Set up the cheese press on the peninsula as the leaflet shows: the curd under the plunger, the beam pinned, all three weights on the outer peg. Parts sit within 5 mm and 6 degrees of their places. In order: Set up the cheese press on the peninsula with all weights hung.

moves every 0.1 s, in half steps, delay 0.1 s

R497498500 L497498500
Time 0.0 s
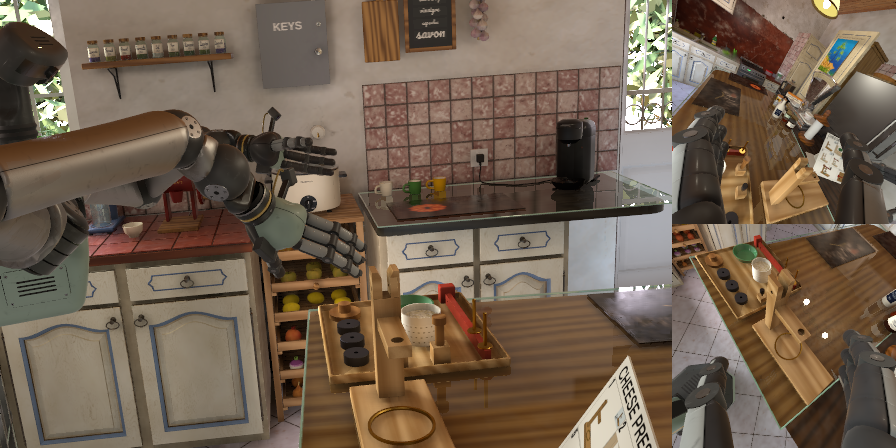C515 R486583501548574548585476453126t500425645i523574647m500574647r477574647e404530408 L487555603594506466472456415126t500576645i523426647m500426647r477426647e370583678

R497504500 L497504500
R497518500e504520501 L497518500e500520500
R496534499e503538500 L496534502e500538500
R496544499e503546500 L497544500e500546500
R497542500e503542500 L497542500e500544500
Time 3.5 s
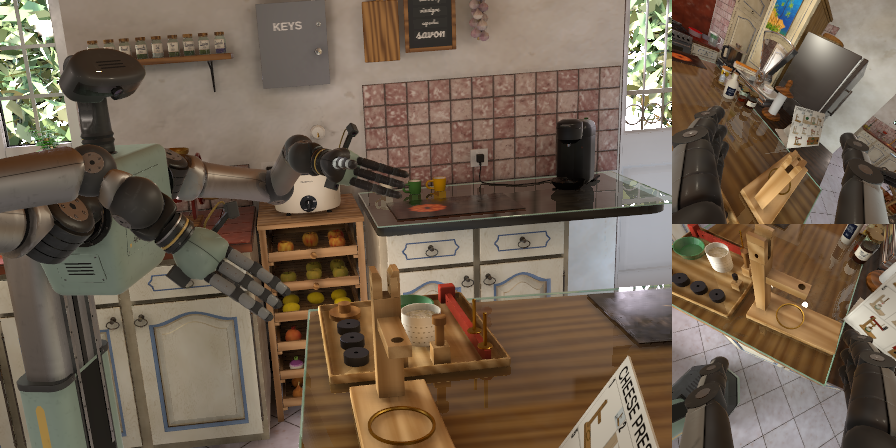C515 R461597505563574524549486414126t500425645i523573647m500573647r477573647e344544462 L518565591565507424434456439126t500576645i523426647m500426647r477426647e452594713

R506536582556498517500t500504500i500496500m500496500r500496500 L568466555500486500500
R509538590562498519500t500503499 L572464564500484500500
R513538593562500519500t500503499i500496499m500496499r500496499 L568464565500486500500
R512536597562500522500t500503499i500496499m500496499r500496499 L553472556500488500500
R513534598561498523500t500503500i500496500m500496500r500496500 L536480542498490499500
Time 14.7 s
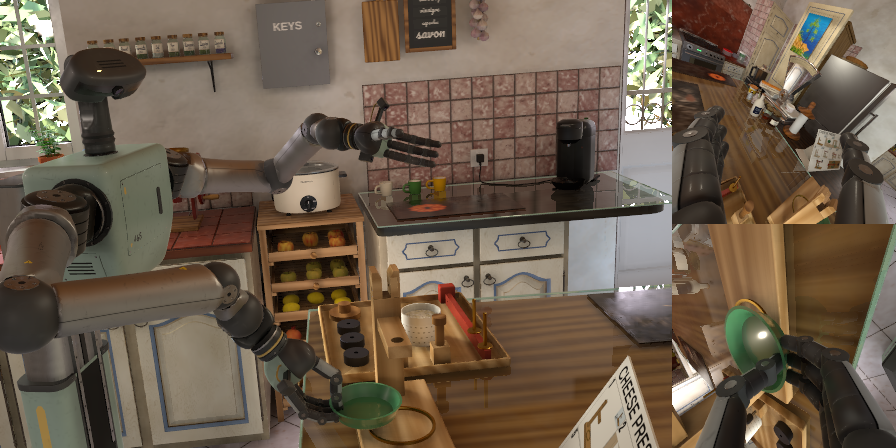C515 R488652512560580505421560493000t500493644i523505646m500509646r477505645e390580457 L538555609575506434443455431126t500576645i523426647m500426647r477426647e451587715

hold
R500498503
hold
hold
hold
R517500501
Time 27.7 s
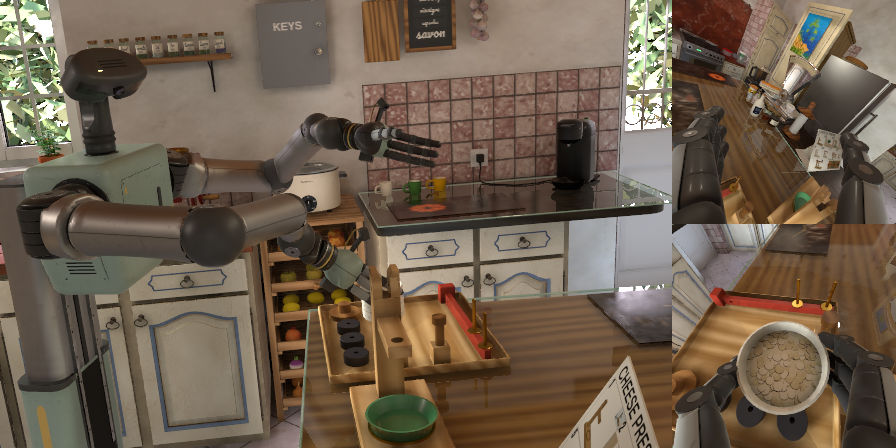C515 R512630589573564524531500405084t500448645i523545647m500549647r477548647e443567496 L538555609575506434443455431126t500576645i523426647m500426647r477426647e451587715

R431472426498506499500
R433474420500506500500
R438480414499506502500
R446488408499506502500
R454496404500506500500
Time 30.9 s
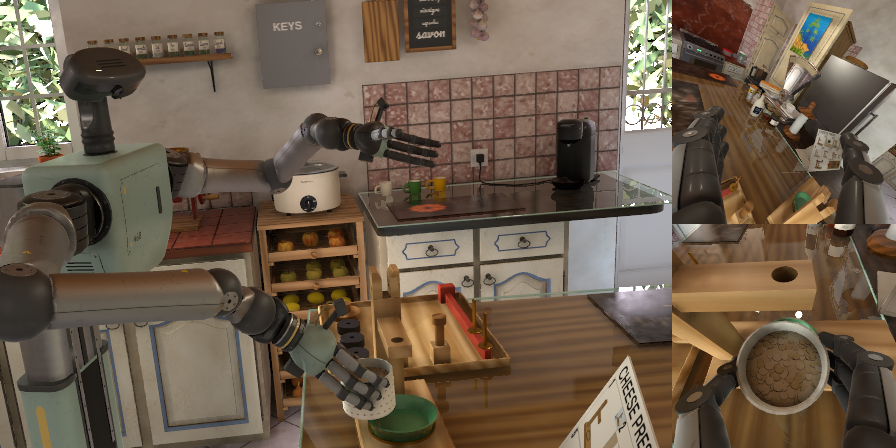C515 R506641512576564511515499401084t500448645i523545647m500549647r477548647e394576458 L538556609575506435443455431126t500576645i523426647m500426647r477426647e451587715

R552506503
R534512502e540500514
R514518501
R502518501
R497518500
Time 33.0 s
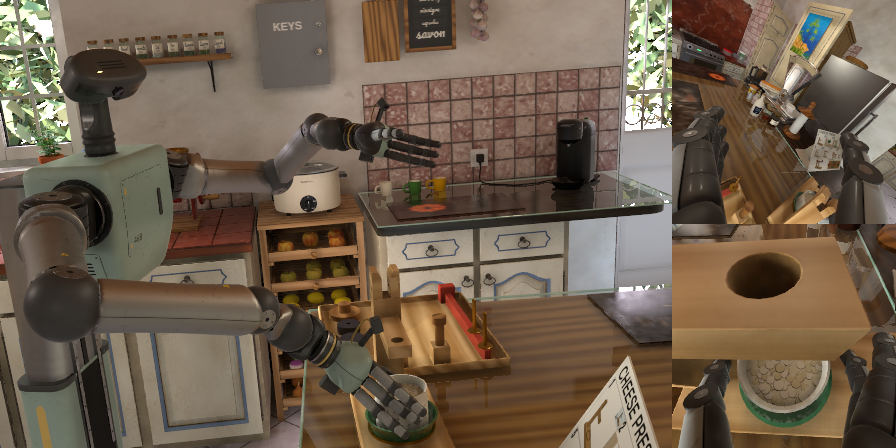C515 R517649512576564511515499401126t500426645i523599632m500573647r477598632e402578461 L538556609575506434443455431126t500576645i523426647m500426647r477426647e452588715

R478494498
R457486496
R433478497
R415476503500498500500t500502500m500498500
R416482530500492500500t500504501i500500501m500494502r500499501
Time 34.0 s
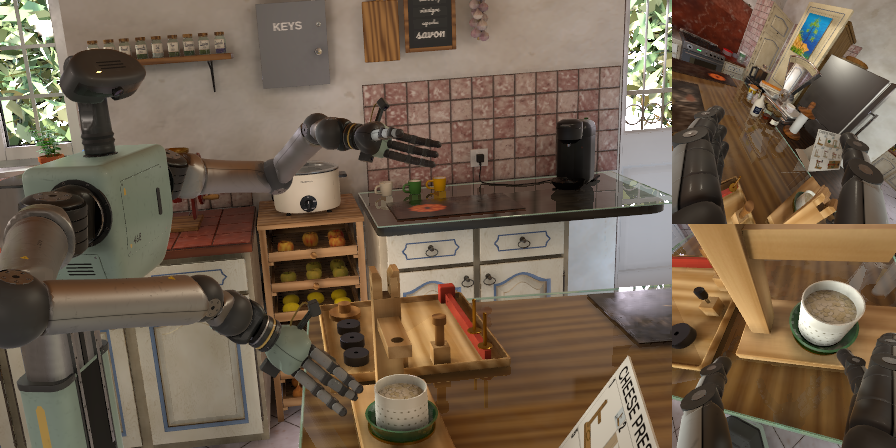C515 R488645530573565520529498404118t500430646i523600631m500566648r477601631e389578457 L539556609575506434443455431126t500576645i523426647m500426647r477426647e452588715

R467502594500482500500t500502499m500499499e553504514
R477502595500480500500t500503499m500497499
R486504600500480503500t500504500m500496500
R493502600500482503500t500504500m500496500
R500502598500482500500m500495500
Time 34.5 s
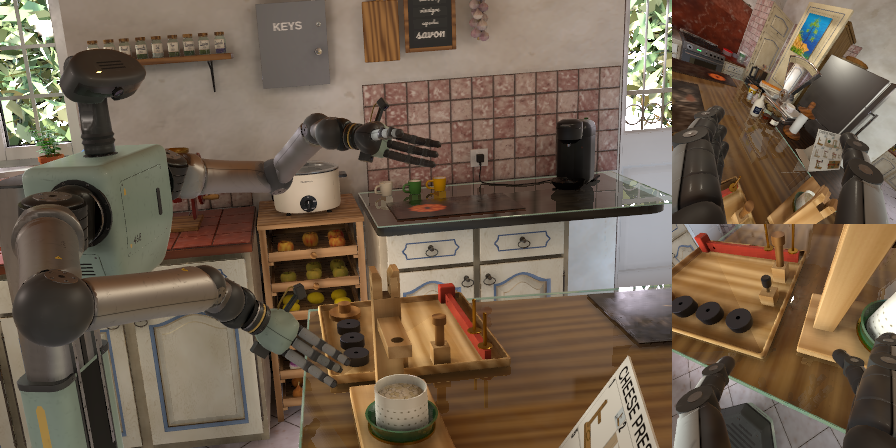C515 R482646556567566533545499411112t500434645i523600631m500563647r477601631e407580464 L538555609575506434443455431126t500576645i523426647m500426647r477426647e452588715

R503502598500482500500t500504500
R506502600500482500500t500507500m500496500e586506556
R509502597500482500500t500504500m500495500
R510502598500482500500t500506500m500495500
R510502598500482500500t500507500m500495500
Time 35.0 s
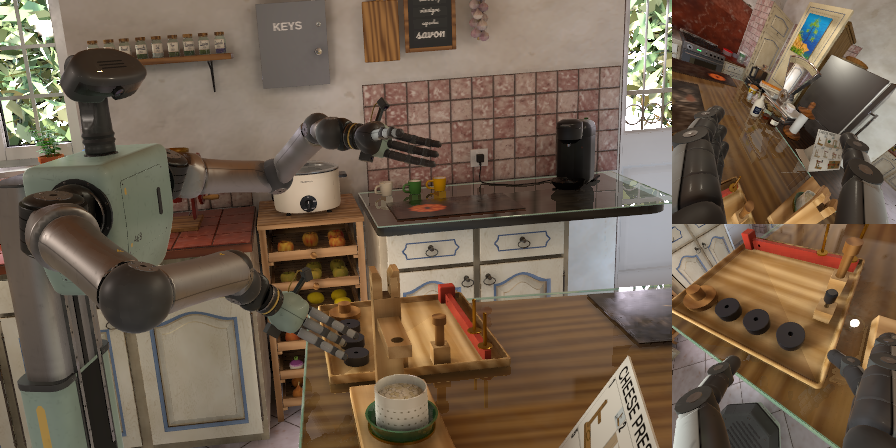C515 R484648584561566544560499420098t500441645i523600631m500556647r477601631e428583479 L538555609575506434443455431126t500576645i523426647m500426647r477426647e451588715

R510502598499482502500t500508499m500495500
R509502597500482503500t500508499m500495500
R509500600502480501500t500506500m500495500
R510500598500482500500t500506500m500495500
R510500598500482500500t500505500m500495500e546496583
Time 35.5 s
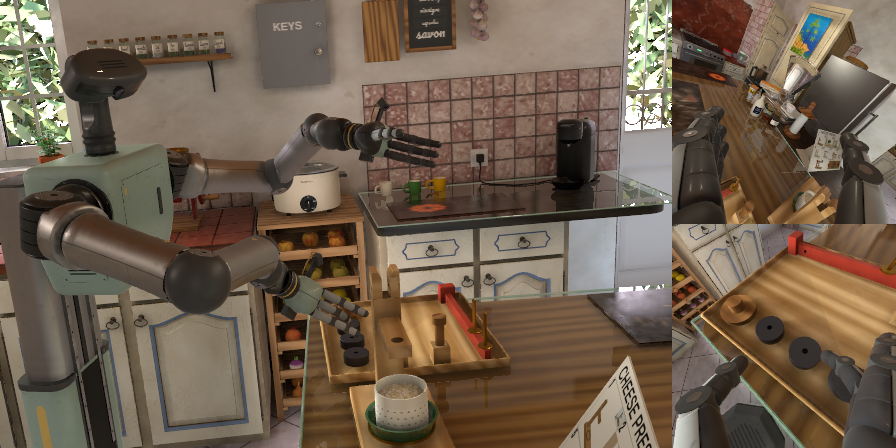C515 R488649612551567554573500431082t500450645i523600631m500549647r477601631e444585500 L538556609575506435443455431126t500576645i523426647m500426647r477426647e451588715

R509502600500482500500t500501500m500495500e546472589
R509502597500482500500t500501500m500495500e544446595
R508500592500484500500t500501500m500495500e537436597
R507500568500488500500t500503500m500496500e524450576
R505500545500490500500t500503500e516464554
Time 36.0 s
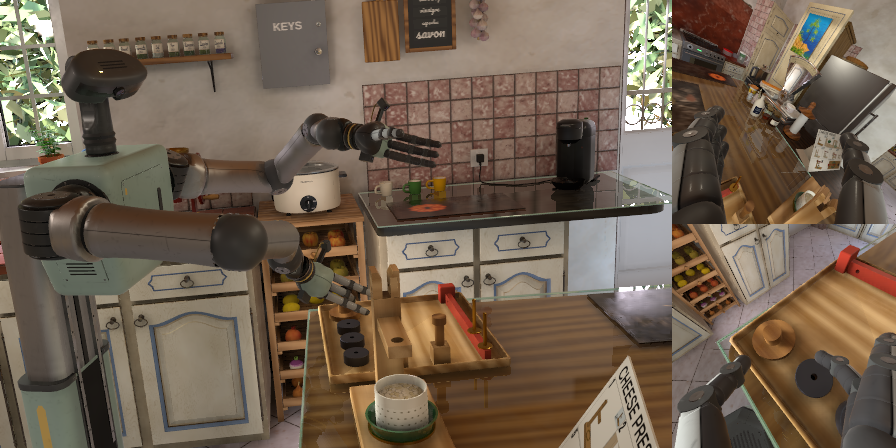C515 R491650639542568561583500444072t500453645i523600631m500542647r477601631e454573525 L539556610575506434443455431126t500576645i523426647m500426647r477426647e452588715

R499498520t500504500e507480529
Rt500504500e502494510
Rt500504500i500501499m500492499r500501499
Rt500509499i500498501m500484498r500498502
Rt500501500i500503498m500500501r500502498
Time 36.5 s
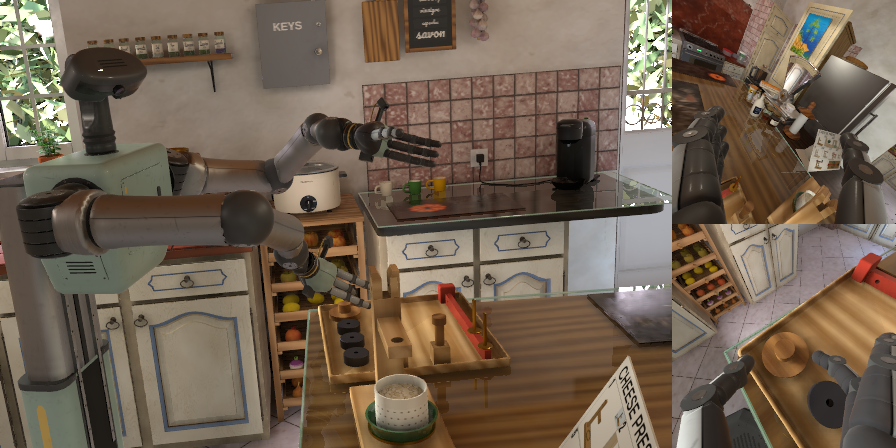C515 R491650643539568562585500447062t500458645i523600632m500537646r477601631e455570528 L538555609575506434443455431126t500576645i523426647m500426647r477426647e451587715

Rm500506501
Ri500504497
R498498496i500504496r500503497
Ri500502498
hold
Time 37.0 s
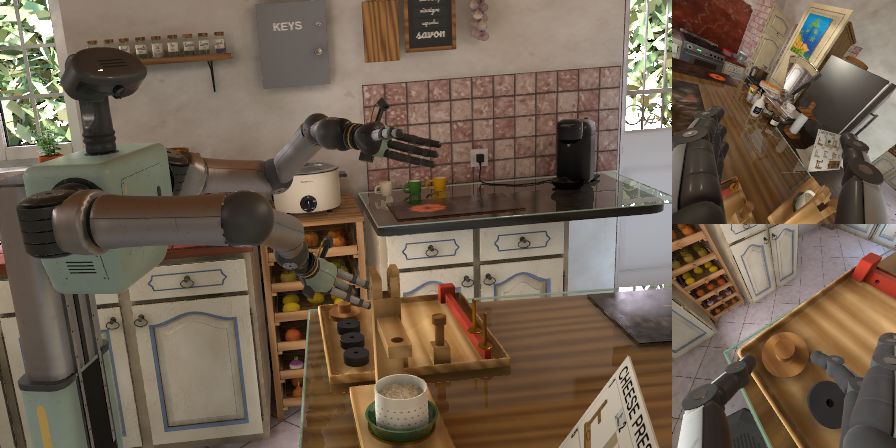C515 R491650643540568562585500447063t500459645i523601630m500539647r477600631e455570528 L538556610575506434443455431126t500576645i523426647m500426647r477426647e451587715

Rr500504497
hold
R499502502t500501500m500499500r500502498
R501508506501500498500
R504518511t500503500m500497500e503508518
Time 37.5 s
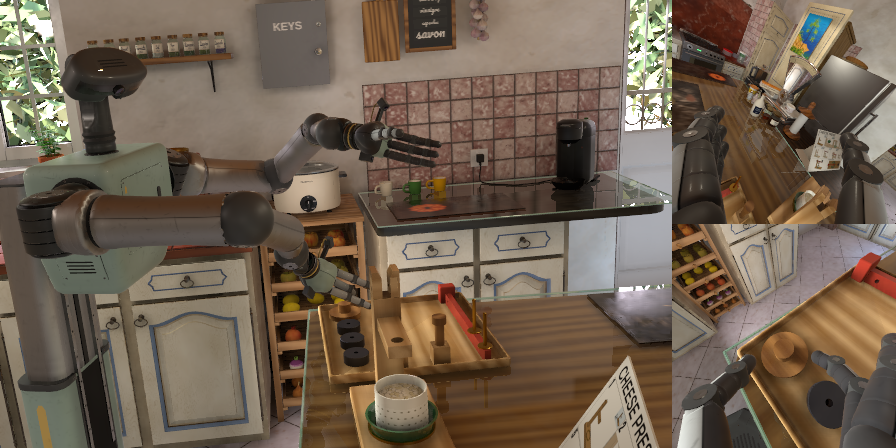C515 R491650643540568562585500447063t500459645i523602629m500539647r477603629e455571529 L538555609575506434443455431126t500576645i523426647m500426647r477426647e451587715

R507526516503500500500t500503500m500495500r500499501e506502528
R508530519t500510499i500496503m500485498r500495504e505504532
R509530518t500502500i500501500m500498500r500499500
R507526513t500501500m500499500r500501499
R505520509t500501500
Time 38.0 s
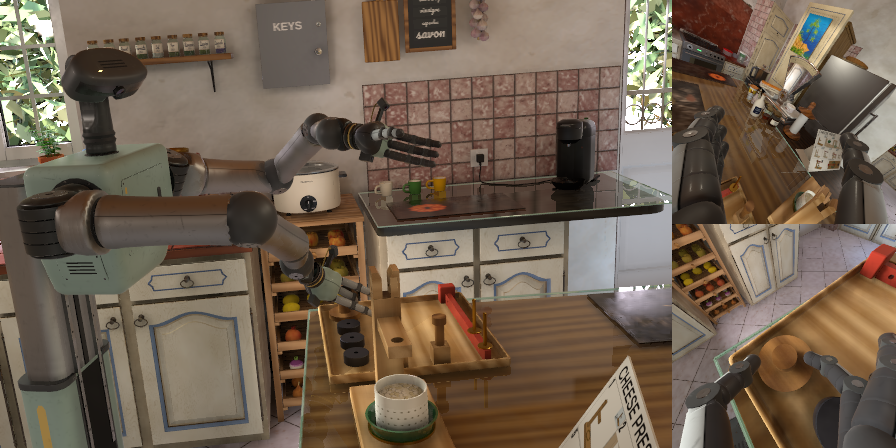C515 R494658648540567563585500447049t500464645i523601631m500531646r477600631e456574536 L538555610575506434443455431126t500576645i523426647m500426647r477426647e451587715

R502512504m500501500
hold
hold
Rt500501500m500498500
Rt500505500m500495500
Rt500508500m500491500
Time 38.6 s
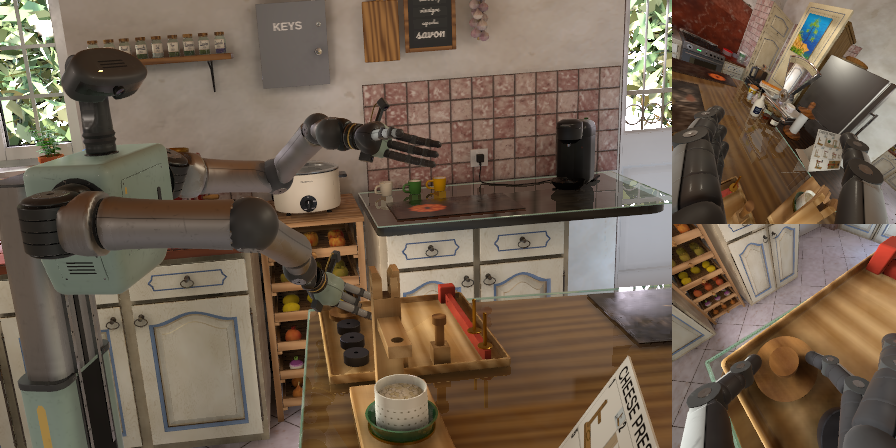C515 R495661649540567563585500447047t500466645i523602629m500531646r477603629e456575537 L538555609575506434443455431126t500576645i523426647m500426647r477426647e451587715

Rt500511500m500489500
Rt500512500m500489500
Rt500502499m500497499
Rt500509497i500497503m500486495r500497503
Rt500517493i500494505m500473488r500494505
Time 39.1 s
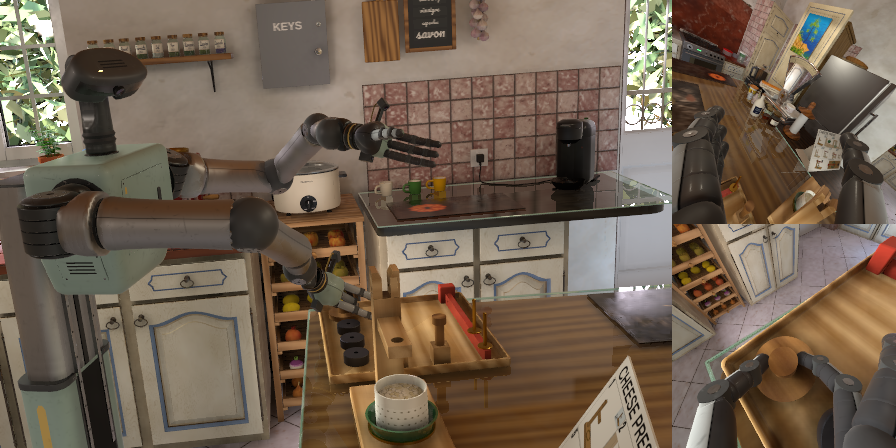C515 R495661649540567563585500447028t500475644i523602629m500521646r477602629e456575537 L538556609575506434443455431126t500576645i523426647m500426647r477426647e451587715

R497496500t500524490m500466483r500494505
R497486500t500523491i500494505m500468484r500494505
R497472497t500523491i500494505m500468484r500494505
R498456496i500493505r500493505
R497446497i500493505m500467484r500493505
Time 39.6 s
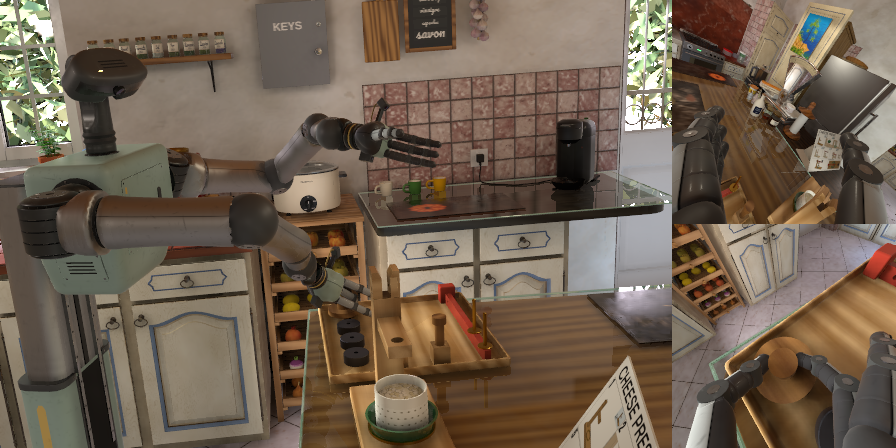C515 R495655649540566563585500447024t500477644i523593637m500519645r477593637e456572536 L538556610575506434443455431126t500576645i523426647m500426647r477426647e451587715

R497454497i500494504
R497466500i500494503r500495503
R498482499
hold
Ri500495502r500497501
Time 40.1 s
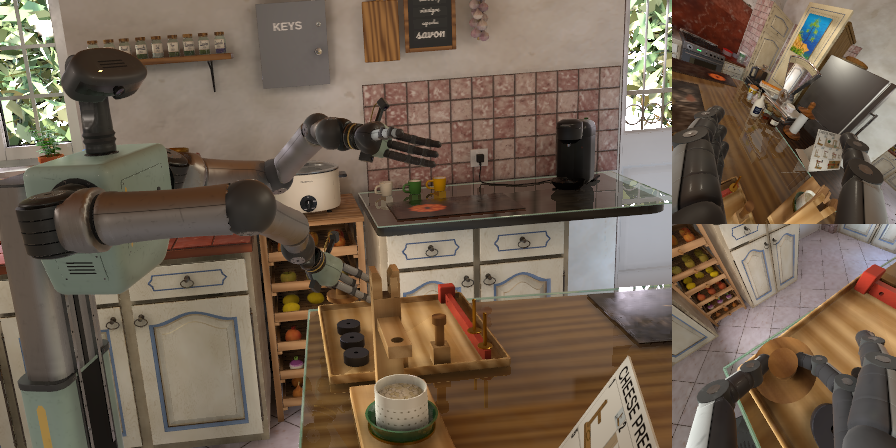C515 R495648649540567563585500447024t500477644i523583642m500519646r477585642e456567535 L538556610575506434443455431126t500576645i523426647m500426647r477426647e451587715

Ri500494503r500497501
R497496495i500494503r500497502
R492492478500502500500r500495502
R490486456500506500500
R484482431500510500500r500498501
R481478410500512500500r500498501
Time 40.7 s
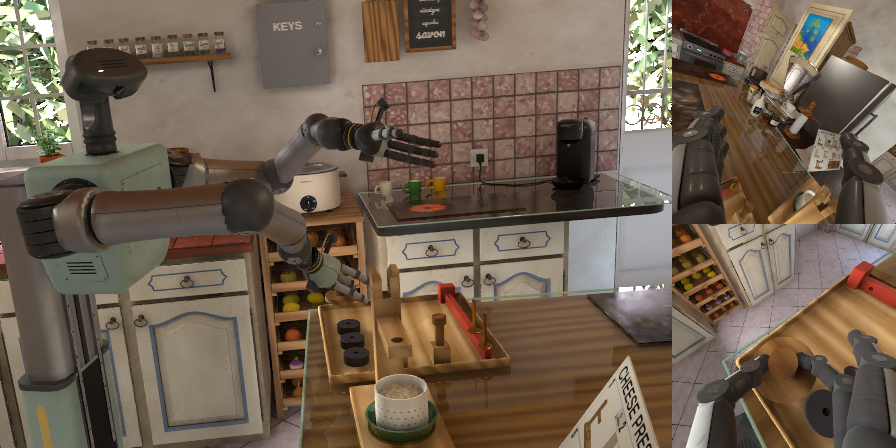C515 R493646640543567561582500443024t500477644i523578645m500519646r477579645e454564527 L538556610575506434443455431126t500576645i523426647m500426647r477426647e451587715

R478476403500514500500
R480476401500514500500
R481478402500514500500
R482476401500514500500
R480476401500514500500
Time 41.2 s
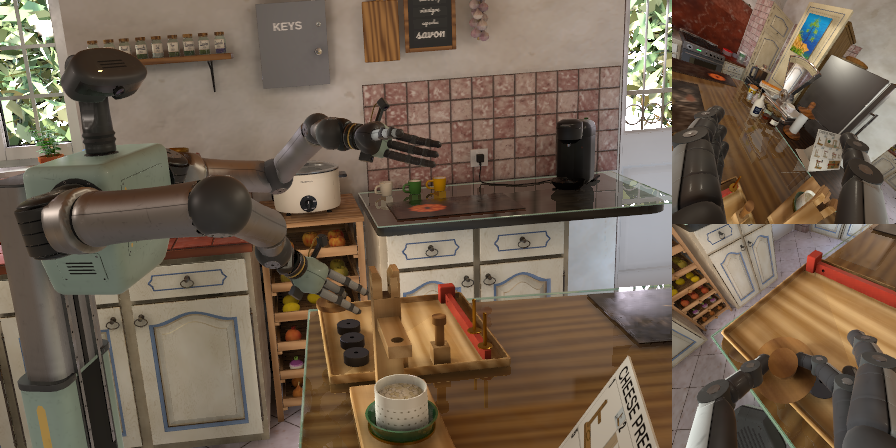C515 R489640613551566555574500432024t500477644i523578645m500519646r477578645e446558503 L538556610575506434443455431126t500576645i523426647m500426647r477426647e451587715

R481476402500514500500
R484476399499516502500e447478426
R485476398499516502500e440474428
R487476402500514500500
R488476400500514500500
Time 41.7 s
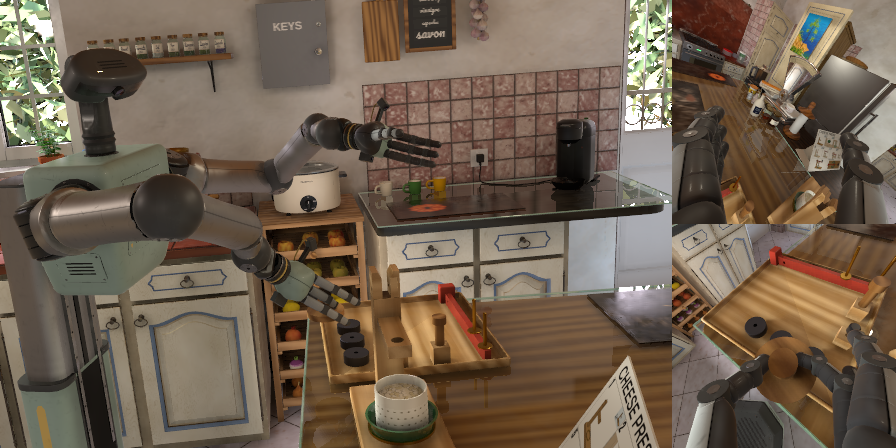C515 R485633586558567547563500423024t500477644i523578645m500519646r477578645e430553482 L538556609575506434443455431126t500576645i523426647m500426647r477426647e451588715

R491476397500516500500
R493478397500516500500
R499484399500514500500e418502446
R505490401499514502500
R511494401499516502500
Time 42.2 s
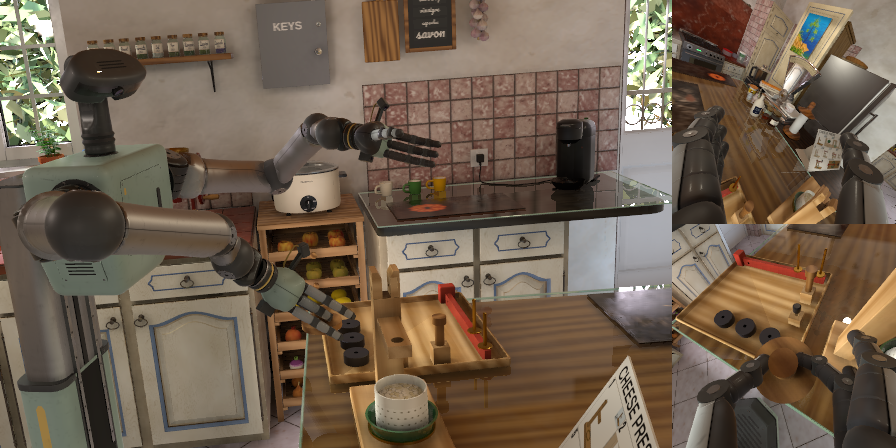C515 R484629558563567539552501414024t500477644i523578645m500519646r477578645e407554465 L538555609575506434443455431126t500576645i523426647m500426647r477426647e451588715

R515498399500516500500
R519500400500516500500
R520504403498516499500
R524508404498516499500e453512485
R527510403500516500500
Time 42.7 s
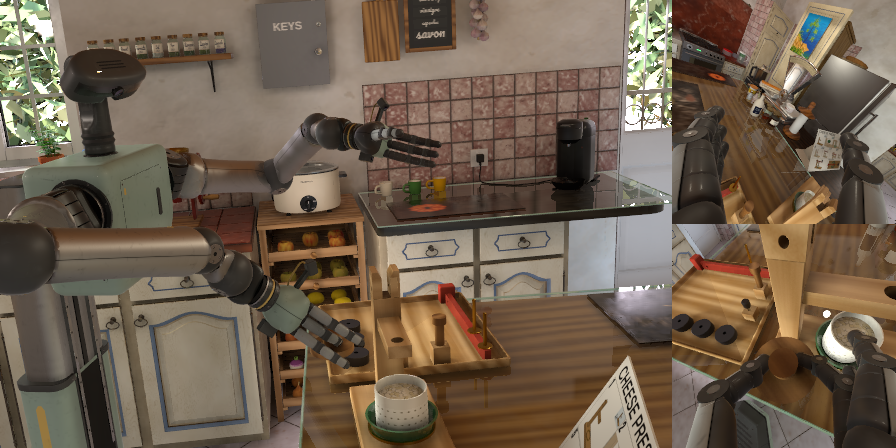C515 R490630529569567529538501408024t500477644i523578645m500519646r477578645e389560457 L538555609575506434443456431126t500576645i523426647m500426647r477426647e452588715

R530510406500514500500
R528514412499514502500
R523510431498512499500
R515506453498508499500
R506504477
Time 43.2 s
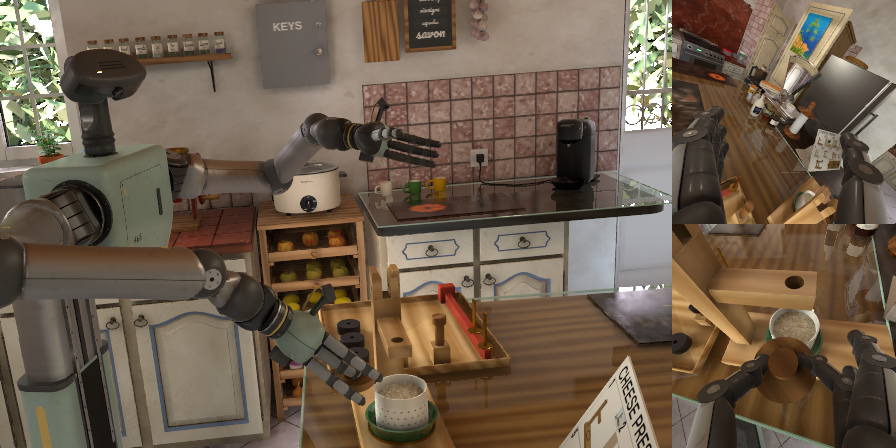C515 R497634508571567521528500404024t500477644i523578645m500519646r477578645e383564456 L538555609575506434443455431126t500576645i523426647m500426647r477426647e452588715

R502500494500502500500
hold
R497496503
hold
hold
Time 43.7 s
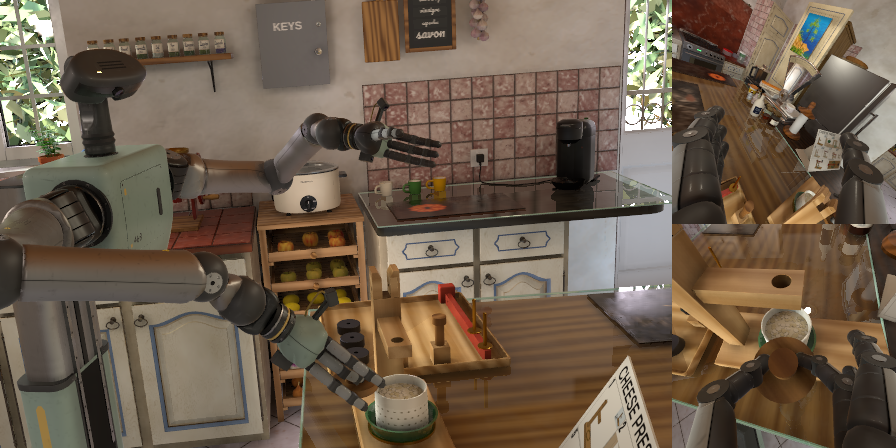C515 R498634507571567520527501404024t500477644i523578645m500519646r477578645e383564456 L538555609575506434443455431126t500576645i523426647m500426647r477426647e452588715

hold
R497496503
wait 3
R515500504
R532502508
R545502511
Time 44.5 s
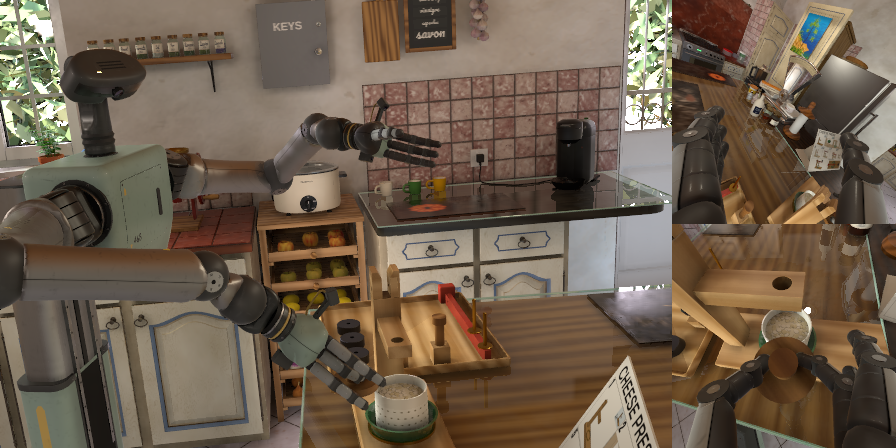C515 R500634508571567520527501404024t500477644i523578645m500519646r477578645e387563457 L538555609575506434443456431126t500576645i523426647m500426647r477426647e452588715

R553504514497500500500e565480519
R553504514e565482522
R551502513e559486522
R539510509
R526514506
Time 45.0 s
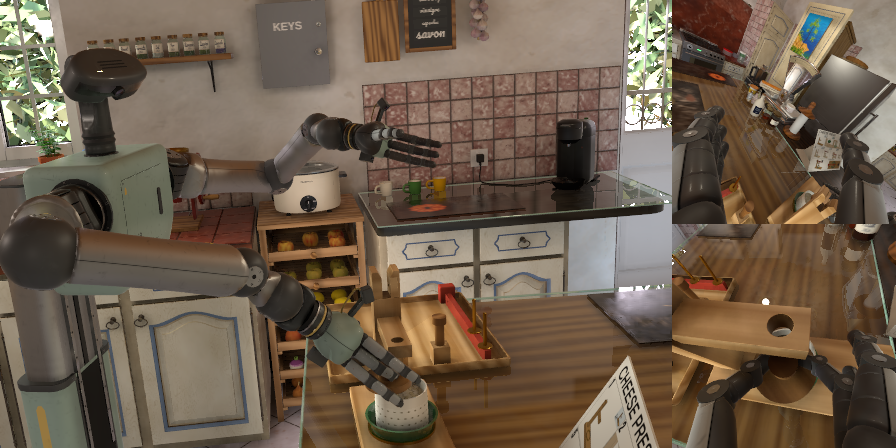C515 R515635511571568520527499404024t500477644i523578645m500519646r477578645e402559462 L538556609575506434443455431126t500576645i523426647m500426647r477426647e451588715

R510516503
R502518501
R497518500
R497514500t500517494m500474489
R497508500t500506498m500491497
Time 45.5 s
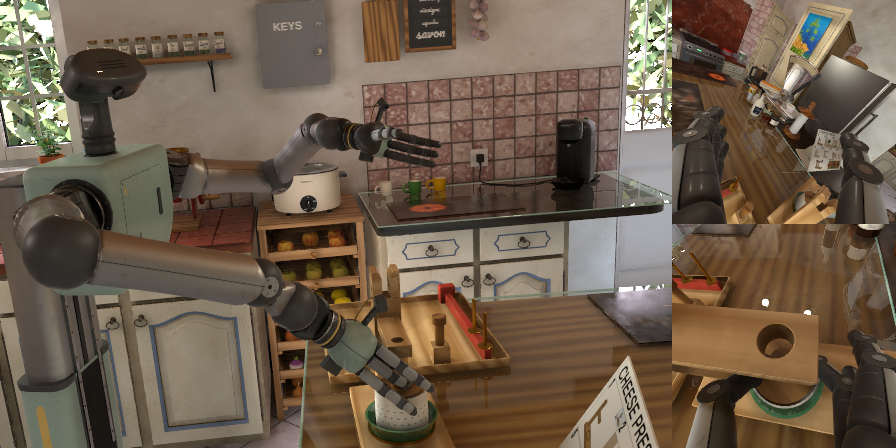C515 R517641512571567520527499404024t500477644i523578645m500519646r477578645e405561463 L538555609575506434443455431126t500576645i523426647m500426647r477426647e451588715

Rt500499500m500500501
Rm500501500
Rt500499500
Rm500500499
R497500500t500497500m500502500
Rt500492500i500508496m500508500r500508496
Rt500490500i500515491m500510500r500514492
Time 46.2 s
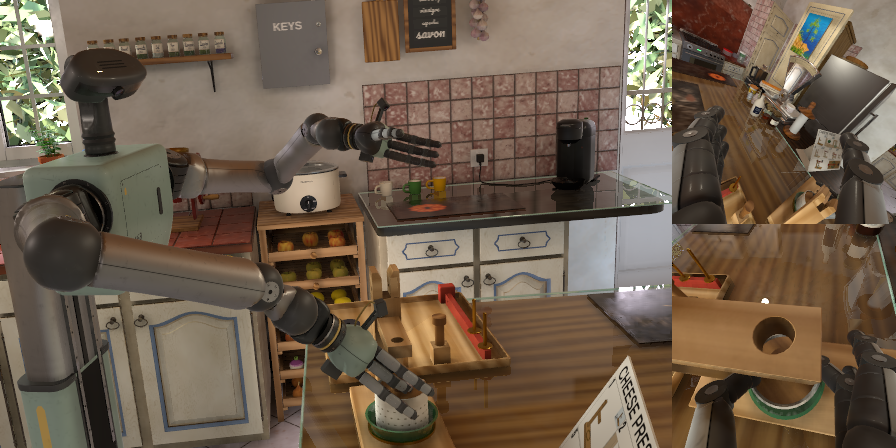C515 R517642512571567520527499404031t500474644i523578645m500523646r477578645e405561463 L538556609575506434443455431126t500576645i523426647m500426647r477426647e451588715

Rt500490501i500519488m500507501r500519488
Rt500495501i500515490r500515490
Rt500499500i500511492m500501500r500511492
Rt500502500i500506495r500507495
Ri500504497r500504496
